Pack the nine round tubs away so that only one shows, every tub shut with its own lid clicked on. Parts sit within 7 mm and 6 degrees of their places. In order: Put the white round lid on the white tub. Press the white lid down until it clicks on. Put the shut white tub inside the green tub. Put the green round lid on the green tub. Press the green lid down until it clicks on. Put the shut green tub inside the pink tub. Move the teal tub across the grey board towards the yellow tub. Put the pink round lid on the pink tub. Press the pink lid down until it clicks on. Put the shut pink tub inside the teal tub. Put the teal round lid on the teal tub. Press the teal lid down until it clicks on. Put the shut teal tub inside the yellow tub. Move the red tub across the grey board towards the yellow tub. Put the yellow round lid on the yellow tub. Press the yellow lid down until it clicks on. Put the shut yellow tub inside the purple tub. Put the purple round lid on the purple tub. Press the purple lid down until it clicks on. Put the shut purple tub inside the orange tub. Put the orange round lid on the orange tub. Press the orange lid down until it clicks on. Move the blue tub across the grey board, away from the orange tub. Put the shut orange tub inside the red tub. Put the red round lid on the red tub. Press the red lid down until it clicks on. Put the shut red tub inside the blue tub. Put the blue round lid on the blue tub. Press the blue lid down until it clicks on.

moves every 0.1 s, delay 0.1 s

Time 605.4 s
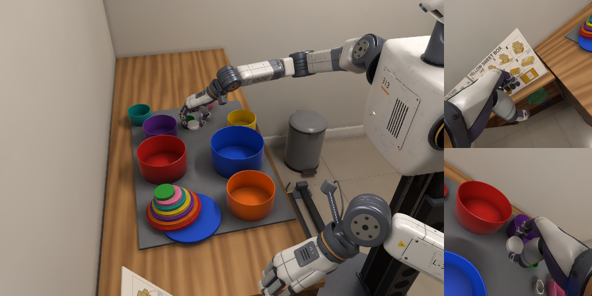C540 R471703530484599501401484502039t515521624i523575625m505576625r490542556l478542551e578660569 L530666341500600500598500519062t515492624i521415626m504415625r488413621l473412609e626627305

R515514559501504504500
R515514560501504505500e526469522
R515514558501504505500
R514514554501504504500
R512515546501504503500t501522495m501488497r500501499 L500500500
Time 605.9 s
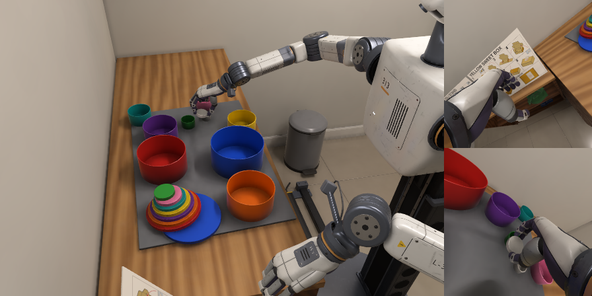C540 R477709559477597504403477507039t515521624i523575625m505576625r490542556l478542551e589646579 L530666341500600500598500519062t515492624i521415626m504415625r488413621l473412609e626627305

R509515535500503502500
R506514524500502502500
R503510514
R501506506
hold
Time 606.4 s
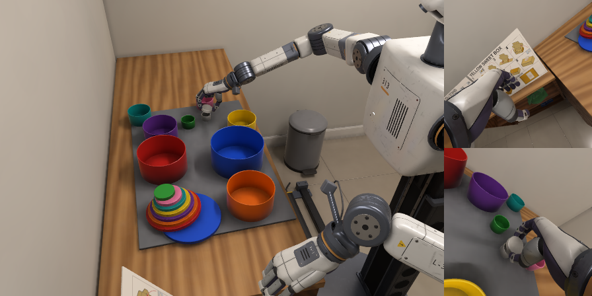C540 R480715572474596505404474511040t515520624i523574625m507575625r490543555l478542550e592645580 L530666341500600500598500519062t515492624i521415626m504415625r488413621l473412609e626627305

hold
hold
R502505499
R502510499500500501500
R502514499
R500512500
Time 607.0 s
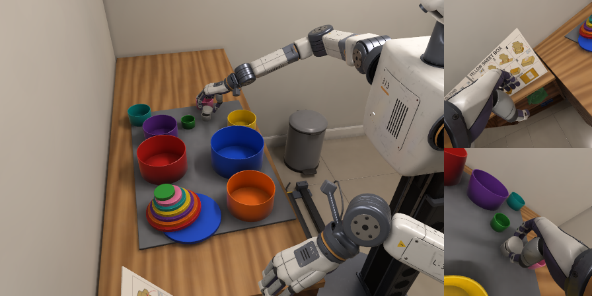C540 R481717572474596505404473511040t515520624i523574625m507575625r490543555l478542550e592647580 L530666341500600500598500519062t515492624i521415626m504415625r488413621l473412609e626627305

R499508500
R498505500
R497502500
R496501500500500499500
R495500501499500495500
